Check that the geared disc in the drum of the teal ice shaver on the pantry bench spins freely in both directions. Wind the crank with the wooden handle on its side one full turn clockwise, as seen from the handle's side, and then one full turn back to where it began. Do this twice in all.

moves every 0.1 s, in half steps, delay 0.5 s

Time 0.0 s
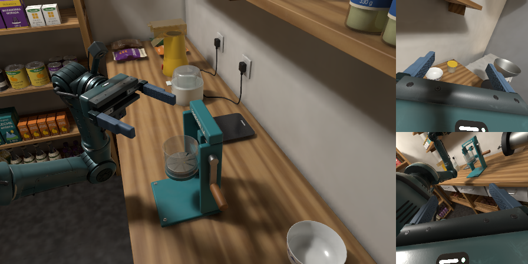C537 R393625260543508590585529456110e313670200 L479576363585507448448502414110e425645405

hold
L506508500506498502500
L514520500516496508500
L522536500528496514500
L530552502538494518500
L534562502546492521500
L536568504552492525500
L534568504554494525500
L530568504552496525500
L526566504552496525500
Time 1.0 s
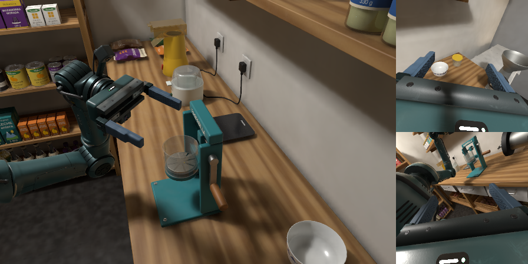C537 R393625260543508590585529456110e313670200 L483581363586521453450512414110e424642408

L522562504548498523500
L520558504546500521500
L518560504546500523500
L516562502548502525500
L518564496552504525500
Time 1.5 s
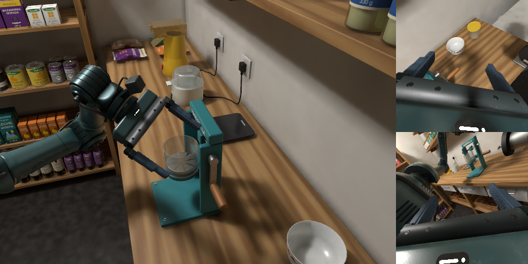C537 R393625261543508590585529456110e313670200 L492601365577560480448543426110e417619420

L518566494554506525500
L514564492552508525500
L510554494544508521500
L506542494532508514500
L502526496520506508500
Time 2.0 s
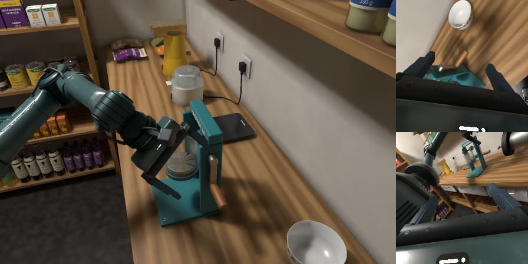C537 R393625261543508590585529456110e313670200 L498618365562577513436559451110e413582414

L500510498508502504500
hold
hold
hold
hold
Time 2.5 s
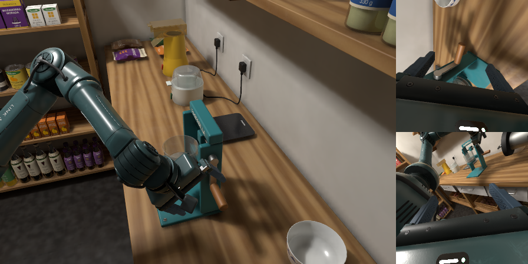C537 R393625260543508590585529456110e313670200 L500631364551578537424561477110e423570397

L512516512500500500486
L526534524500500500470
L536550534
L542558537500500500460e522536508
L544562539500500500460
L544562537500500500460
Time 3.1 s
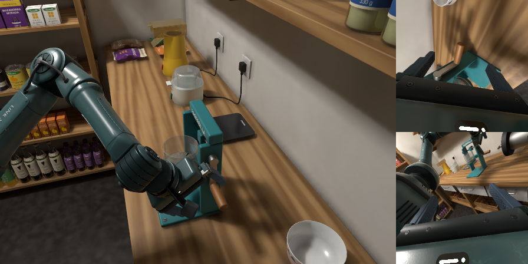C537 R393625260543508590585529456110e313670200 L500631364551578538424560478110e423570396

L536554530500500498460
L528542520498500498460
L518528514498500500461
L512518508
hold
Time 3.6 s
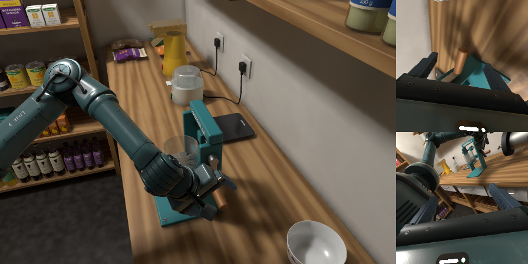C537 R393625260543508590585529456110e313670200 L510644372550578538423560478095e428577398

L502502500
L500500500500500500460
hold
hold
hold
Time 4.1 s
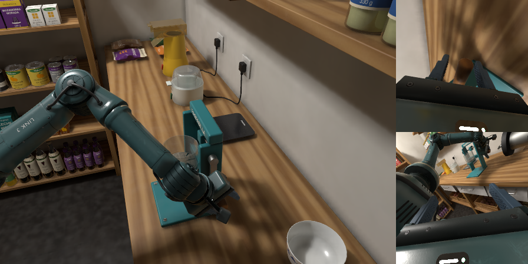C537 R393625261543508590585529456110e313670200 L517655378550578538423560477050e432582396

hold
hold
L482492494
L462484488
L440474483500500498500
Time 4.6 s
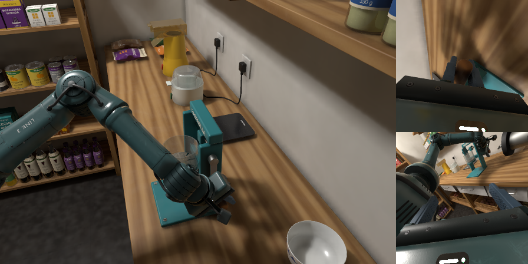C537 R393625260543508590585529456110e313670200 L517655378550578538423560477024e432582396

L428462479
L428446481
L434434483
L446418487
L462408492502498498500
L484402498
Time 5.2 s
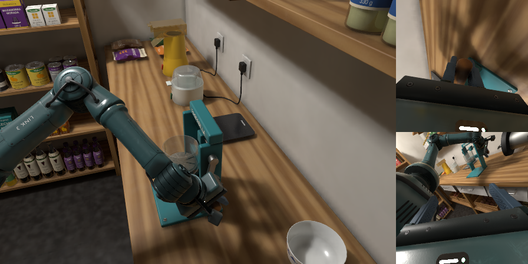C537 R393625261543508590585530456110e314670200 L510654376550579537423559478024e429581399

L504396504
L528400510
L548410517
L568430521
L582446525
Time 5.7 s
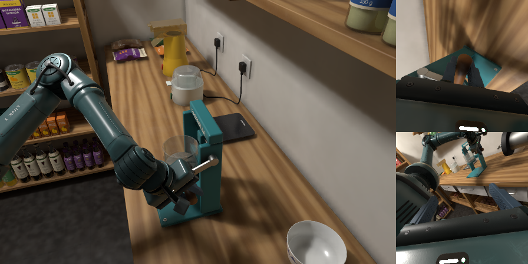C537 R393625260543508590585529457110e314670200 L494635371549579537422559477024e417574405

L588470525
L594490527
L598512527
L600536527
L594558525
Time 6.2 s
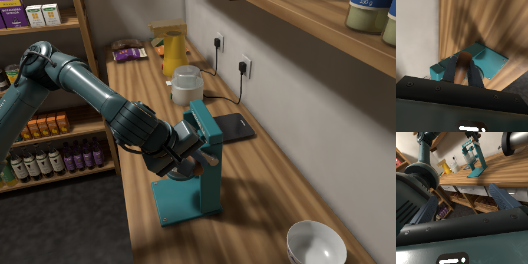C537 R392625260543508590585529456110e313670200 L500614373549579537422558477024e416568401

L586574523500500496500
L568588517
L552596513
L532598506e528544494
L512598500
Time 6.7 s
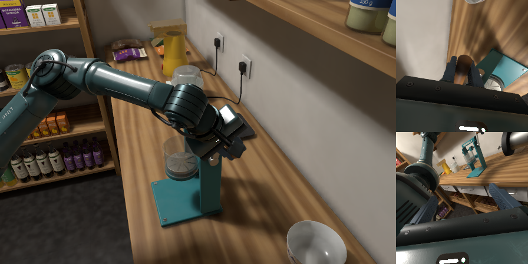C537 R392625261543508590585529456110e313670200 L524613381549578538423560477024e430572389

L488592494
L468584488
L444570481
L424552477
L414530475
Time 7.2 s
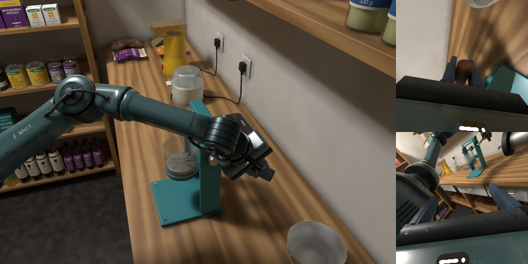C537 R392625260543508590585529456110e313670200 L537635384550578538423560478024e439582385

L414512475e470488538
L430498479
L450492485
L472494492
L486496498
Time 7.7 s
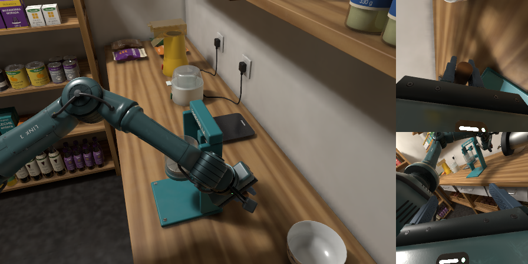C537 R393625261543508590585530456110e313670200 L528652381550578537423560478024e436582390

hold
hold
L518506506
L544510515
L568504521
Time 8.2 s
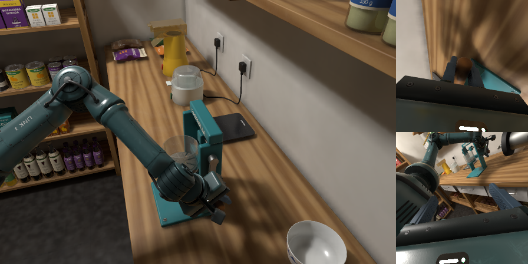C537 R393625261543508590585529456110e314670200 L514654377551578537423560478023e430580397

L578492523
L576474521
L574454519
L562434515
L546420511
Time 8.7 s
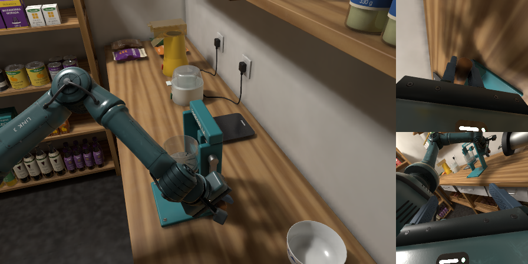C537 R392625260543508590585529456110e313670200 L519654379551577538424561478023e433581393

L524408504
L506404498
L484406492
L466406488
L446414481e462462526
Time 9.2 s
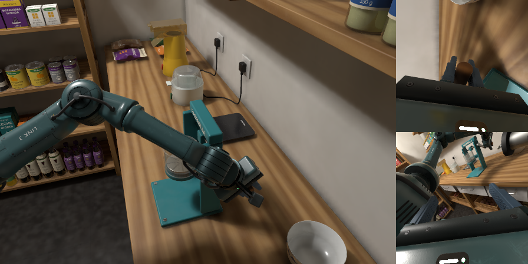C537 R393625261543508590585529456110e313670200 L536644384551577538424561478023e439583386

L430424477e456466533
L416444473
L406462471
L402486471
L406506473
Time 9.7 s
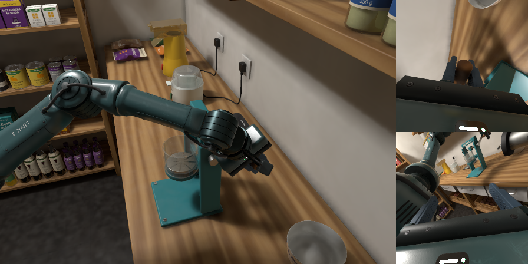C537 R393625261543508590585530456110e314670200 L534624383551577538424561478023e434576386

L412530475
L420550479
L436572483
L450592489e504528522
L472604496e516532516
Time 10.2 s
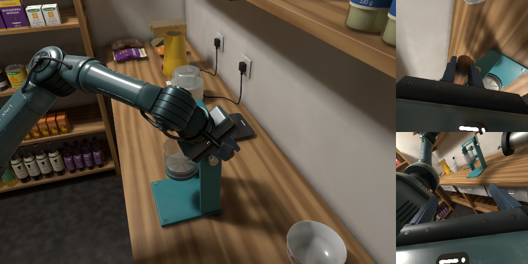C537 R393625261543508590585529457110e314670200 L512610376553576538425562478024e419568398

L492608502e524532506
L514612508e534534496
L534608514e540534489
L554594519e544530479
L570580523e546528473
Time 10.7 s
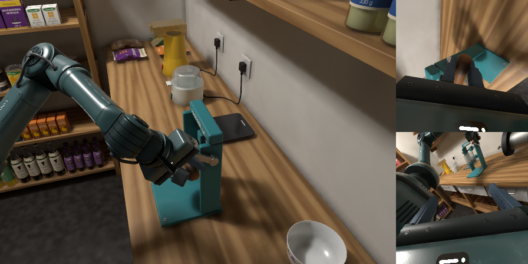C537 R393625260543508590585529456110e313670200 L496624371553576538425563478024e416572405

L580556525e542522469
L578536525e538520468
L566516521e528516474
L550504515e520510480
L528498508e510504490
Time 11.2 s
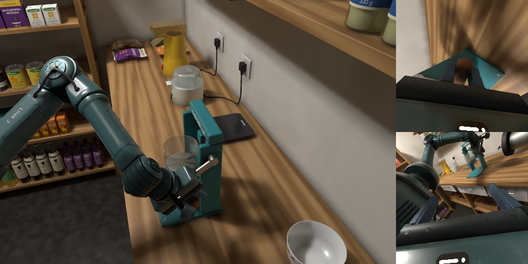C537 R392625260543508590585529456110e313670200 L503649374551577538424561478024e426580401

Le504502496
hold
hold
L480488494
L456480487
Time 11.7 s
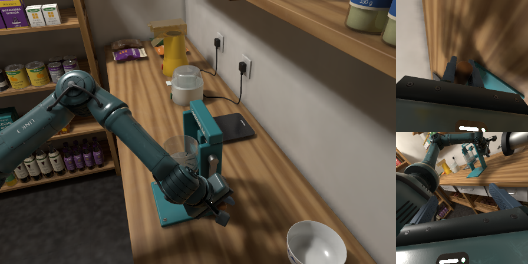C537 R393625260543508590585529456110e314670200 L518656378551577538424561478024e433583395

L434470481
L424458479
L428444481
L434434483
L446420487
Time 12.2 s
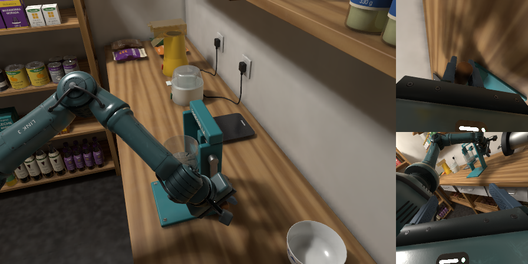C537 R394625261543508590585530456110e314670200 L516656378550578538423560478024e431582397

L460410491e466476516
L480402498502498498500e472476506
L498402502
L518404508
L534408512
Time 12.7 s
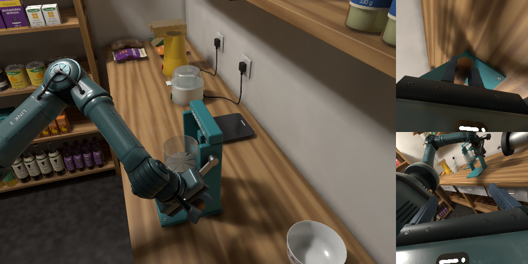C537 R393625260543508590585530457110e314670200 L500646373550578537423560478024e423578404

L554422517
L568440521
L582462525
L594484527
L598508527
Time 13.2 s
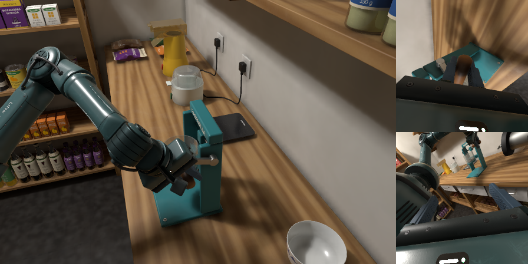C537 R393625260543508590585529456110e314670200 L497621372549579537423559477023e416570403

L598530527
L594552525
L586570523
L572586517
L556596513
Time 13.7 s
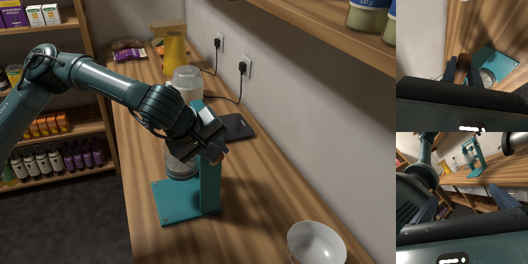C537 R392625260543508590585529456110e314670200 L514610377549579537422559477024e424569394

L536600506
L516598500
L492594494e506524514
L472590488
L448574481
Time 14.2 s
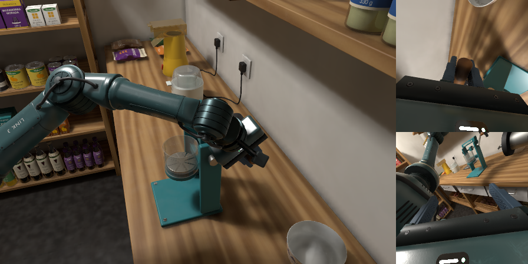C537 R393625261543508590585529456110e314670200 L534625384550578538423560478024e437579385

L428556477
L418534475
L416516475
L430502479
L448496485
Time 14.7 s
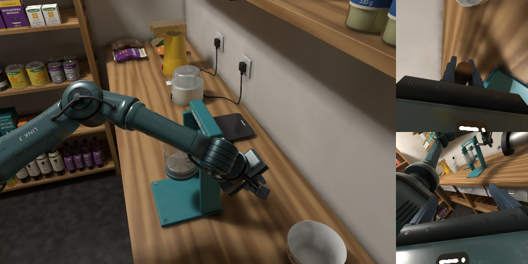C537 R393625261543508590585529456110e314670200 L534647383550578538423560478024e437583388

L470494492
hold
hold
hold
L518504506
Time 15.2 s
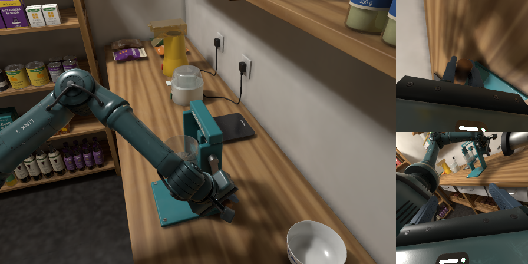C537 R393625261543508590585530456110e314670200 L516654378550578537423560478024e431580395

L544510513
L568502519
L574490521
L574472521
L570454519
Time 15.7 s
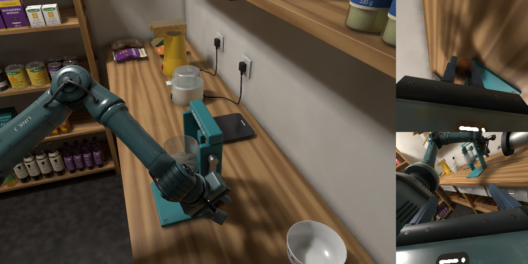C537 R393625261543508590585529456110e314670200 L514654377550578538423560478023e431580395

L560436515
L544422509
L520412502
L502404496
L480404492e480472510
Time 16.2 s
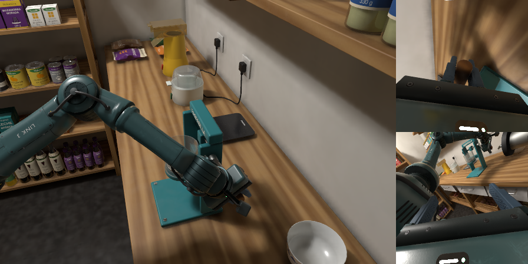C537 R393625260543508590585529456110e314670200 L530650382551577539424561478024e438583387

L464406486
L444416481
L430428477
L416444475
L408462473
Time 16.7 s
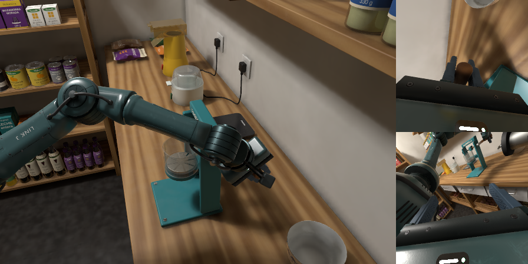C537 R393625261543508590585529456110e314670200 L537632384551577539424561478024e438580384

L406486473
L406504473
L410528475
L420548479
L436570485e492522530
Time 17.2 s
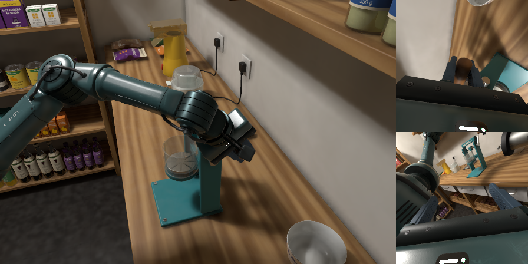C537 R393625261543508590585530456110e314670200 L523613380551577538424562478024e427570392

L452590489
L472604496
L492610502
L514612508
L534610514
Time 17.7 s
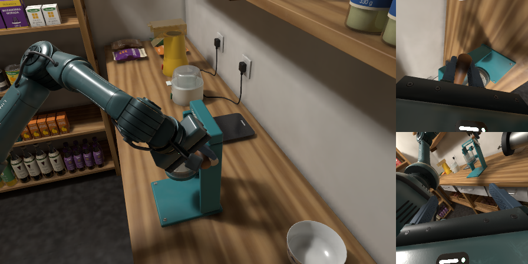C537 R393625260543508590585529457110e313670200 L500615373553576538425563478023e415569403

L554596519
L568578523
L578558525
L578538525
L566520521
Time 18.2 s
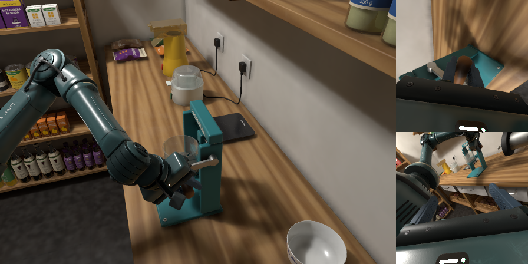C537 R392625260543508590585529456110e313670200 L496637371552576538425562478024e419575405

L548506515
L528500508
hold
hold
hold
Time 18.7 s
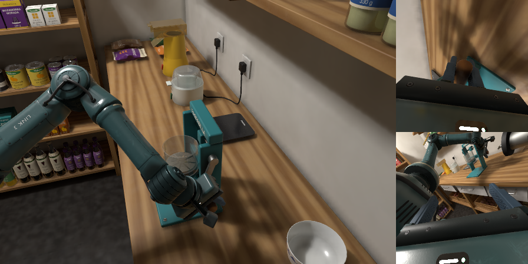C537 R393625260543508590585529456110e313670200 L513655377551577538424561478023e431582396

L502500500498500502518
L498498498498500502534
L488490494
L478476488498500502538
L466454478
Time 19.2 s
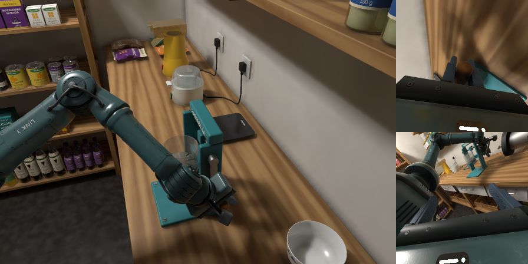C537 R393625260543508590585529456110e313670200 L518656378551577538424561478023e433582395

L456436469500500500536
L452428467
L452430467502498500532e472472508
L458438471
L464448476500500502520
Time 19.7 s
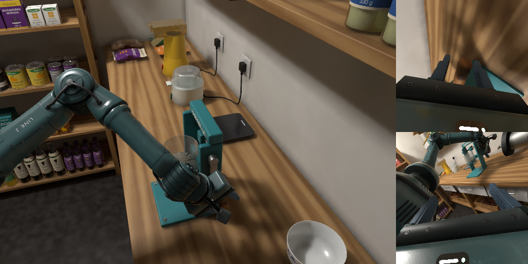C537 R393625261543508590585529456110e313670200 L516653377551578537424561478054e431581396

L476462484
L484476490
L494490494
L498496498
hold
